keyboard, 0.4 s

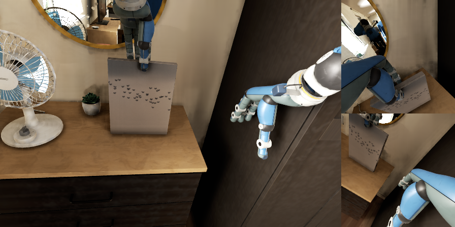R 314 377 526, 0 100 0, -15 0 99, 154, tips 26 -17 196, 37 167 199, 7 168 200, -22 168 194. L -65 241 705, 11 99 0, 11 -1 -99, 20, tips 27 -48 198, 37 -94 200, 7 -94 200, -22 -93 194. Camera 568, 7 54 84, 99 -13 0

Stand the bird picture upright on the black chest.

L> f1 z16 thumb 0 8 0 index 0 -11 0 middle 0 -11 0 ring 0 -11 0
